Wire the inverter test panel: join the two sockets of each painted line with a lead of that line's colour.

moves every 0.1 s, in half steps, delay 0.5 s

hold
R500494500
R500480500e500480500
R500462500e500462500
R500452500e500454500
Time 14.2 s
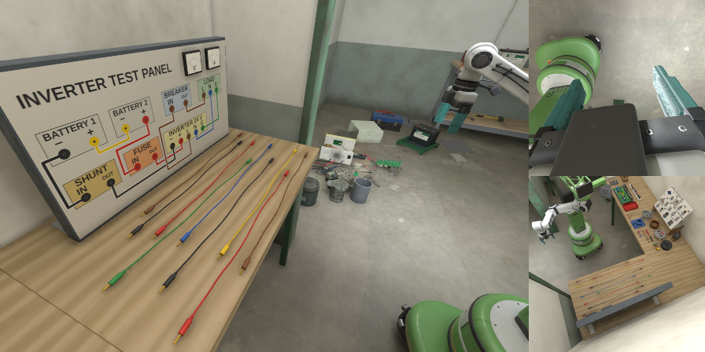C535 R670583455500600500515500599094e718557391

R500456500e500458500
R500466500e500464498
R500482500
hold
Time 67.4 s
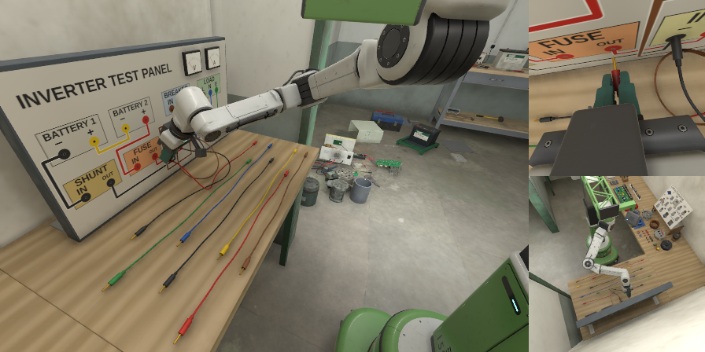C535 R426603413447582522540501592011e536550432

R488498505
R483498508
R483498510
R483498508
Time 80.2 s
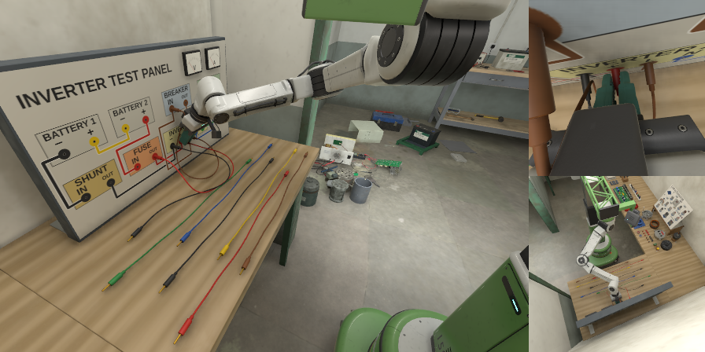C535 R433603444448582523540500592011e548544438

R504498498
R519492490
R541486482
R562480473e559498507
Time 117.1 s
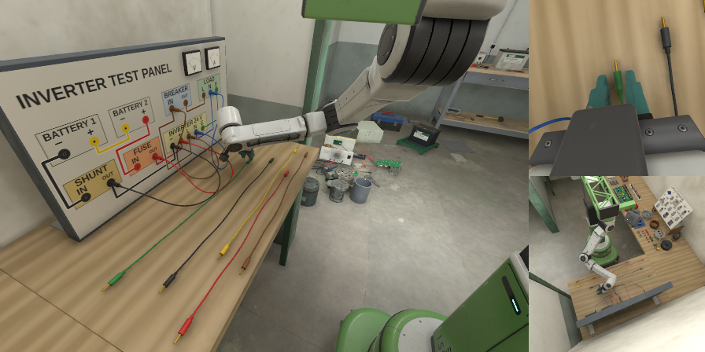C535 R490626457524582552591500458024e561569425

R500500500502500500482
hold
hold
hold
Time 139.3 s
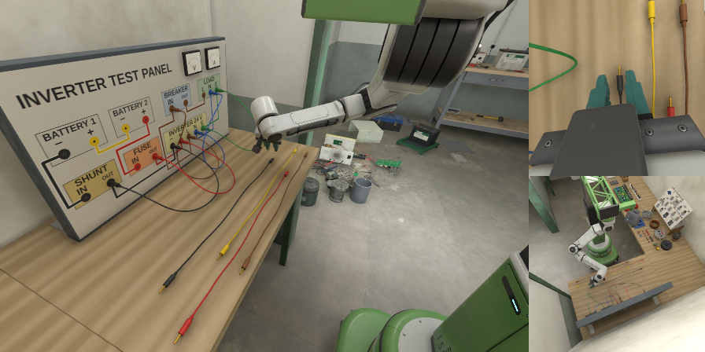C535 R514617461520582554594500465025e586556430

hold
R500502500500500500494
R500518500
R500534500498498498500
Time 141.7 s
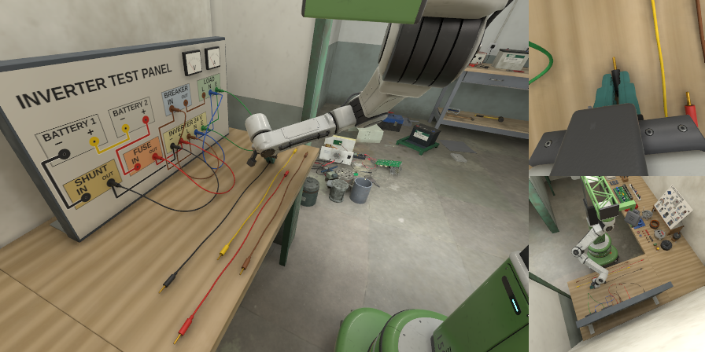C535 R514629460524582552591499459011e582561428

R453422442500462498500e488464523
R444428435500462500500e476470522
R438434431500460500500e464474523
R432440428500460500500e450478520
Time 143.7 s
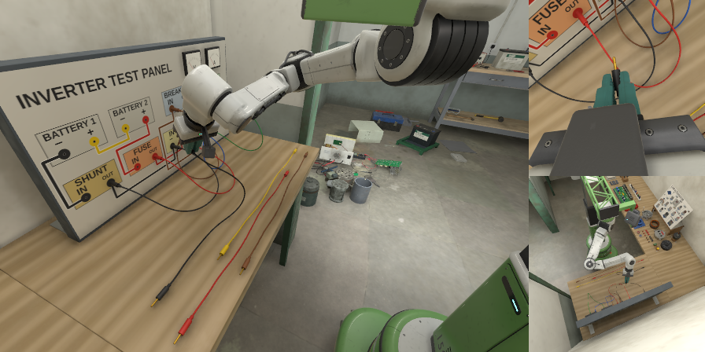C535 R448584392463582544576500565011e524538433

R415530425500478500500
R414544437498478500500
R416554451498476502500
R428554476500478502500
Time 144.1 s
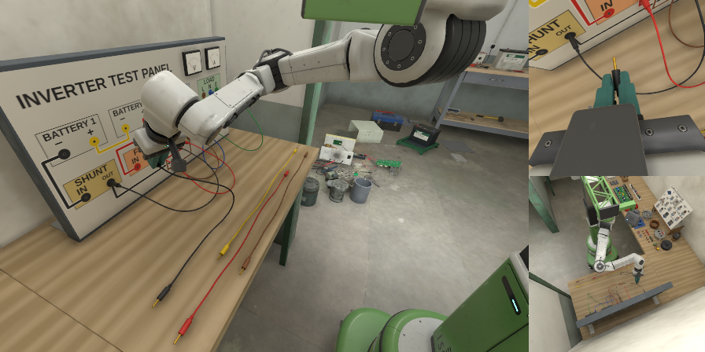C535 R431586374456582537563500577011e506537422

R443546495500482502500
R460536507498488500500
R477526510500492500500
R489512507
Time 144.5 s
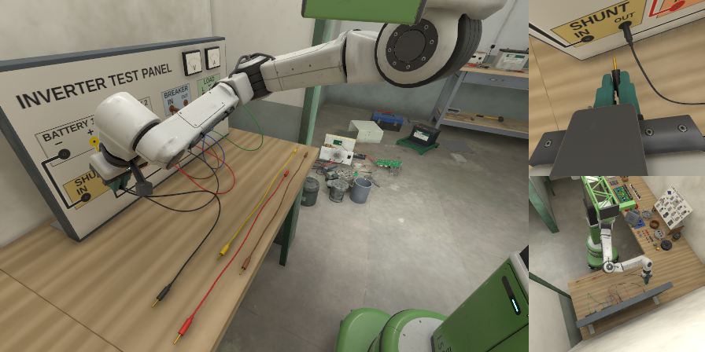C535 R413594360450582529550500587011e495540410

hold
hold
R502500502
hold
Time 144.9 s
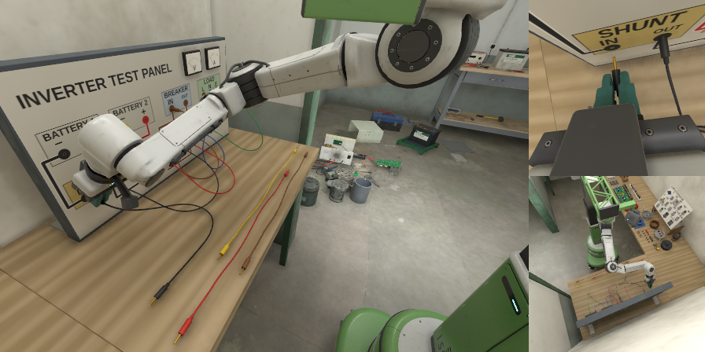C535 R403602360448582524541500591011e493542406

hold
hold
hold
hold
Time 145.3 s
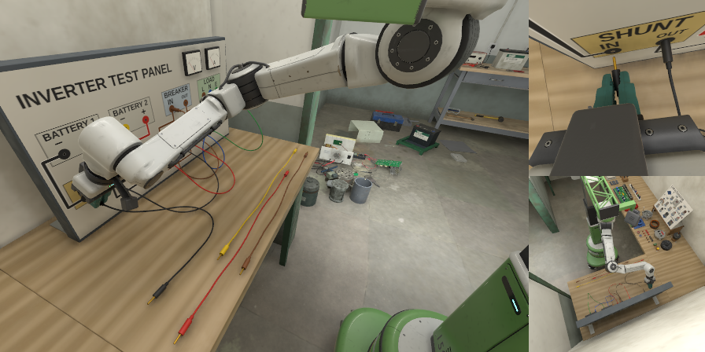C535 R403603360447582524541500591011e493543406

hold
hold
R494500503498498500500
R486502505
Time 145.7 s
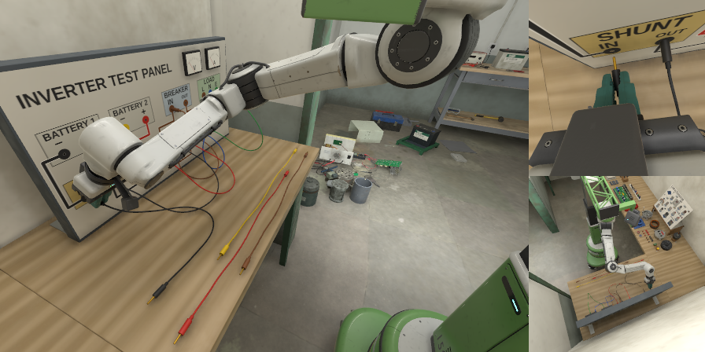C535 R403603360447582524541500591011e494543406

R483502508
R482500506500500498500
R483498508
R483498508
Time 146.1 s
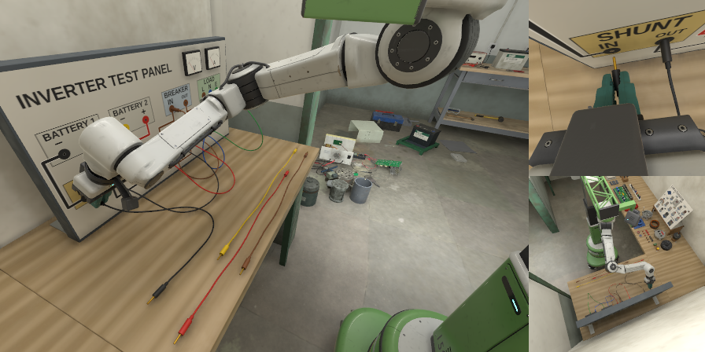C535 R403603361447582523540500592011e494543406

R483498508500500502500
R485498507502500504500
R483498508503500506500
R483498508e496494498
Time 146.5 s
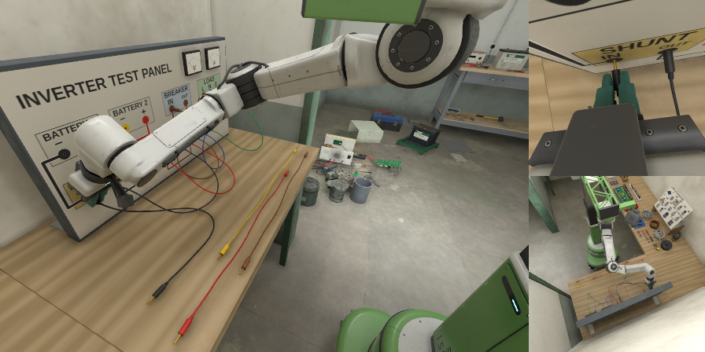C535 R399603362448583523540500592011e492542405

R487496507
hold
hold
R492498505500500504500
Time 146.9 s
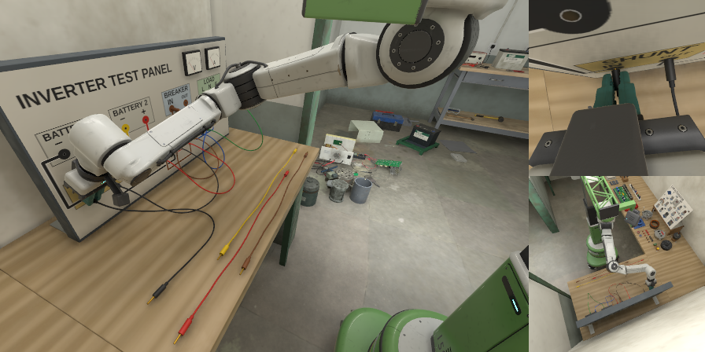C535 R397603363448582523540500592011e492542404

R498498502500500502514
R498498500
R498498500500500502500
hold
hold
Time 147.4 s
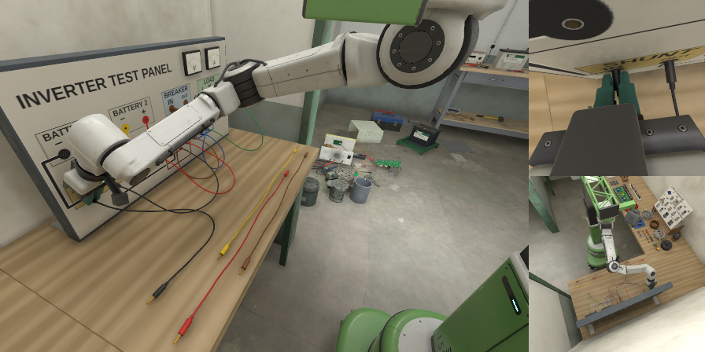C535 R397603363448582523540500592011e491541404

hold
hold
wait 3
R504498500
R512484495
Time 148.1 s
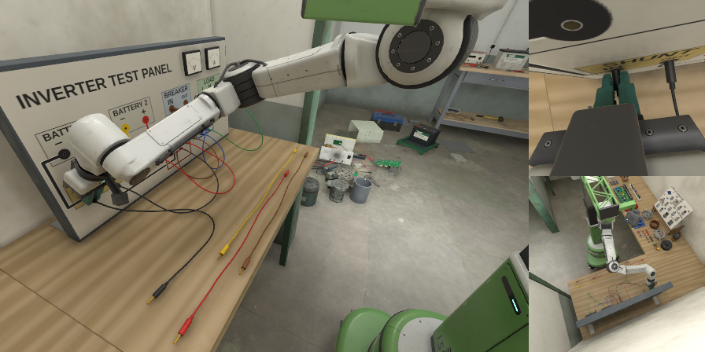C535 R397603363448583523540500592011e491541404

R521466492500498500500
R527450488500486500500e513472531
R531444485500474500500e517466539
R534448479500466500500e522466540
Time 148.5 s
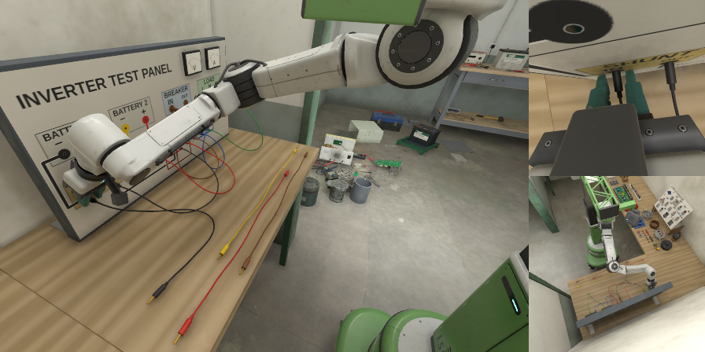C535 R397603363448582523540500592025e491541405

R537460469500464500500e523474536
R543478462500462500500e523484530
R549494458500462500500e524492528
R553508457500462500500e524498524
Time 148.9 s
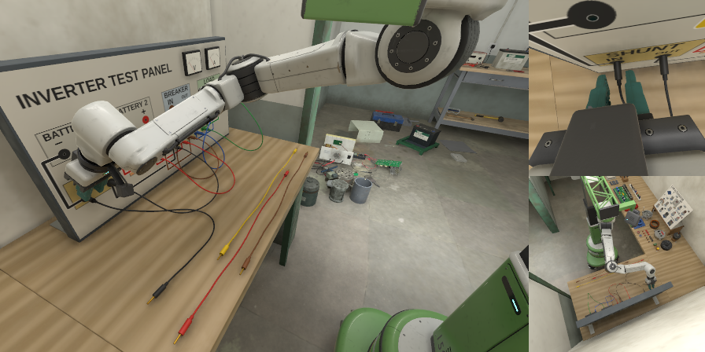C535 R402594361446582518531500595025e494537410

R553516457500462500500e524502522
R553522459500462500500e524504520
R553526459500462500500e521506516
R553528459500462500500e519506514
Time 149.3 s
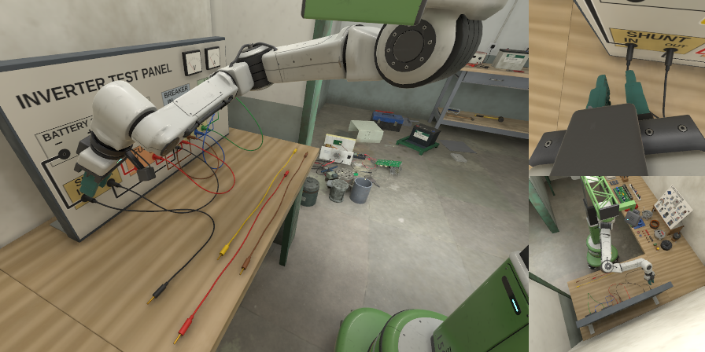C535 R411588353443582502504500600025e499533417

R553530459498462498500
R551532460498462498500
R549534460500462500500
R547538462500462500500
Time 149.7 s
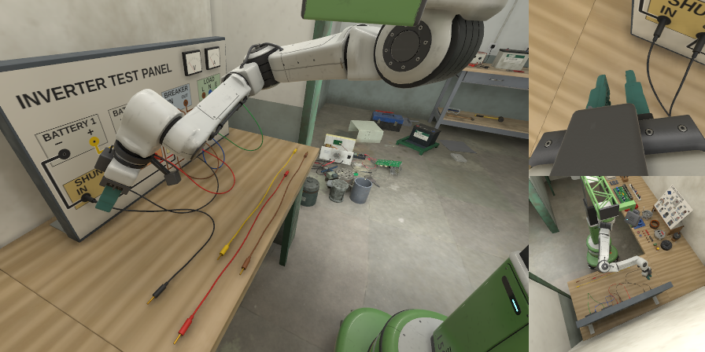C535 R422593344444582487476499597025e504534421

R547538462500462500500e500498500
R545540460500462500500e494494497
R543544460500462500500e489496493
R541548462500462500500e485498489
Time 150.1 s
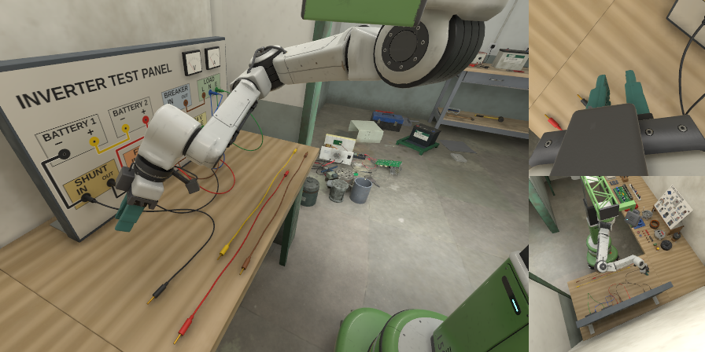C535 R433600336450582471450500587025e507535423

R539548467500464500500
R532542471500470500500
R522536478500476500500
R513528487500482498500
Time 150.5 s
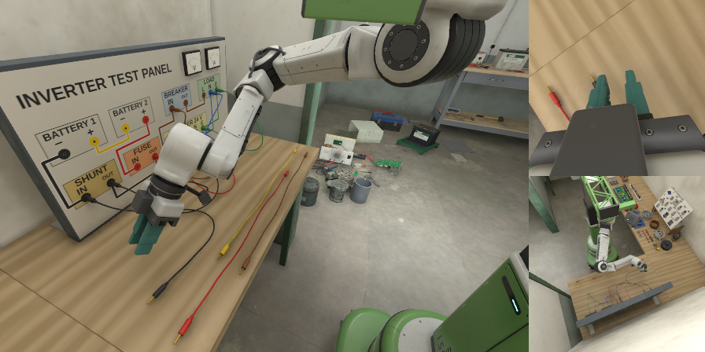C535 R442609327460582459428500570025e506535422

R507518493500488498500
R504508498500494500500
hold
R500500500
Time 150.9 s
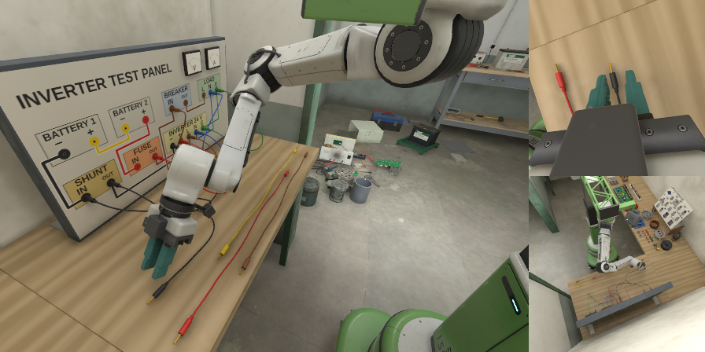C535 R449618321470582451414499552025e503536419

hold
hold
hold
R500518498500500500494
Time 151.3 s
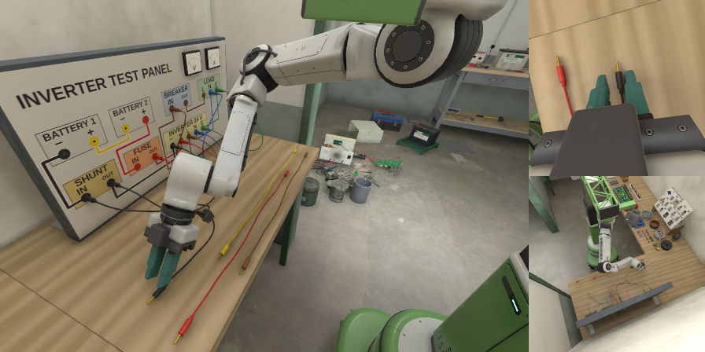C535 R450621320473582449412500547025e501535418

R498536498
R498538498
R500528500
R500518500
R500512500500502500500
hold
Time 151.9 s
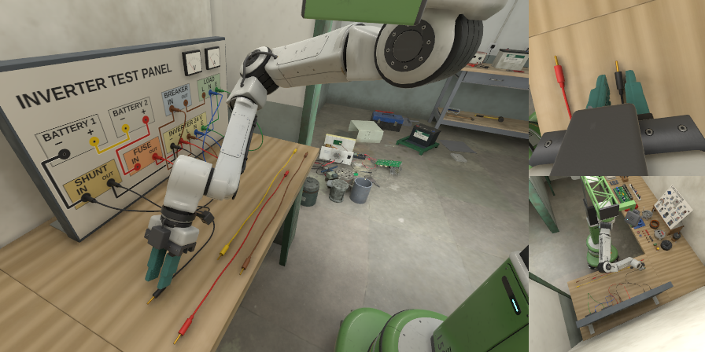C535 R450624320473582449412500547025e501538417

hold
hold
R500500500500500500482
hold
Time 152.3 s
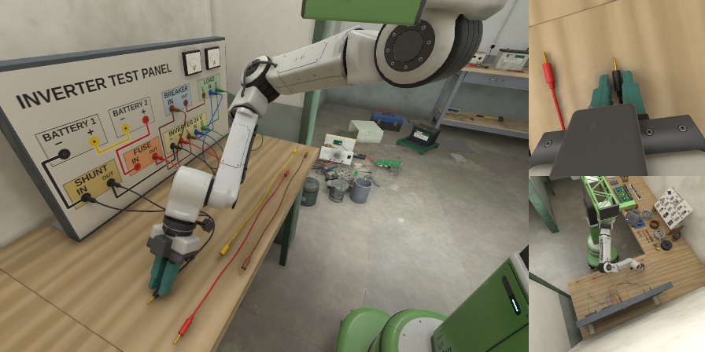C535 R450629320473582449412500547019e502542416

hold
hold
hold
hold
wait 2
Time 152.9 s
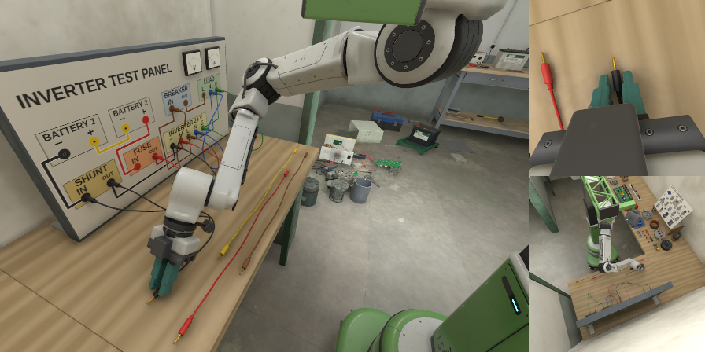C535 R449629320473582449412500547012e502542416

R502484498
R500468500500502500500
R491454509500512500500
R481448518500524500500e515492517
R474440524500534500500e520496518
R468438527500538500500
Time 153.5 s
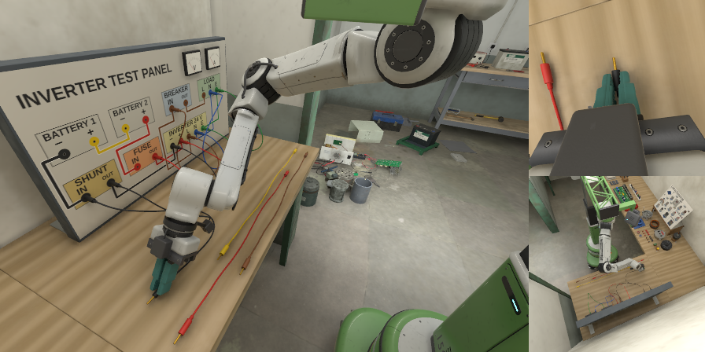C535 R450628320473582449412500547011e502541417

R464438529500538500500
R464442529500538500500
R466448529500538500500
R466452529502538500500
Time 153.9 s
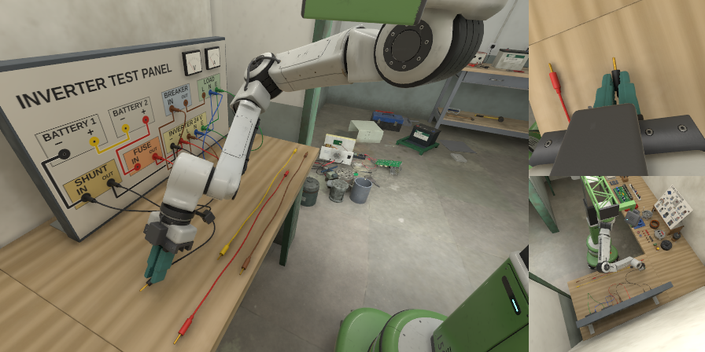C535 R446617323465582454420500560011e505539420

R467454531502538500500e494496497
R465456531500538500500e490492495
R461456533500538502500e487492493
R457456538500538502500e485490491
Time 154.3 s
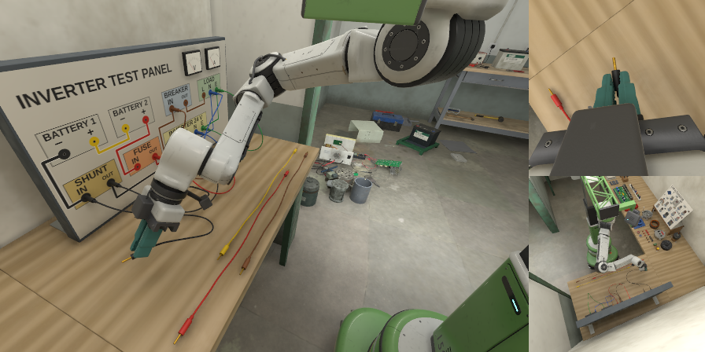C535 R439605329454582465440501580011e507539422

R455456540500538500500
R455456540500538500500
R453454540500536500500
R453454542502536500500e475476486
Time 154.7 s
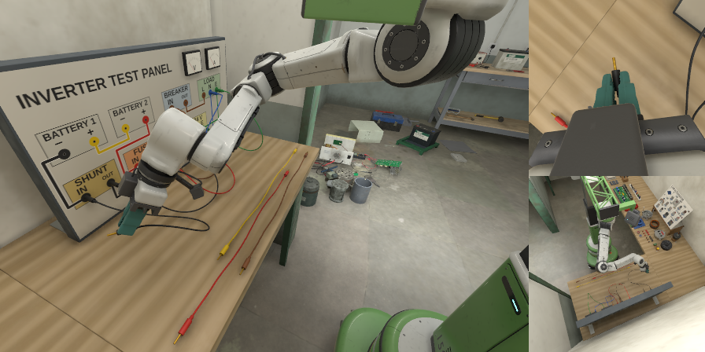C535 R431596336446582480465500594011e506538421

R451452542502538500500e470472482
R449452542500538500500e470472480
R449456542500538500500e472478478
R451460540500536502500e472478476
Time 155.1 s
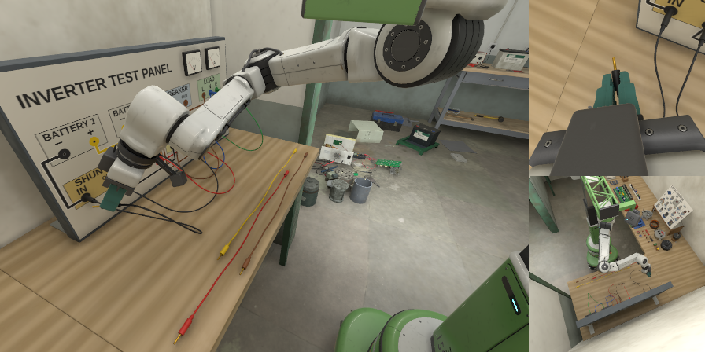C535 R421586345443582495492500600011e502535419

R459468534500532502500
R468476527500526500500
R479488516500518500500
R487496507502512500500
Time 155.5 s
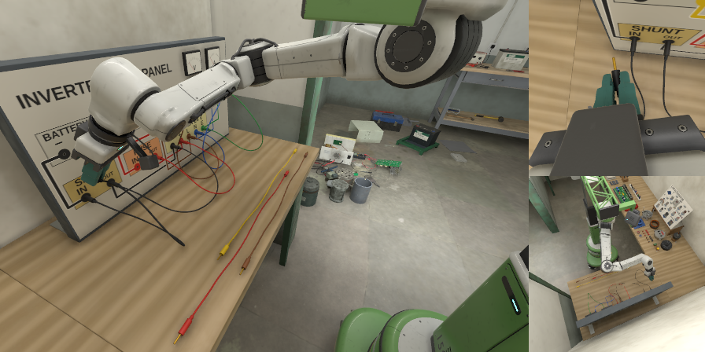C535 R411577354444582511519500598011e496530415

R494498503
hold
hold
hold
